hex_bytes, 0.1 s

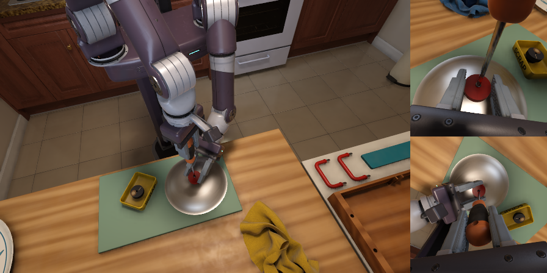R -66 459 301, 1 100 0, -53 1 -85, 32. L -68 623 303, -44 51 -74, -86 0 51, 40. Base. Camera 693, -4 81 59, 100 5 0

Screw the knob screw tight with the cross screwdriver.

7FF7F27E38017FC54DFFF800800800800800800ADC800800800
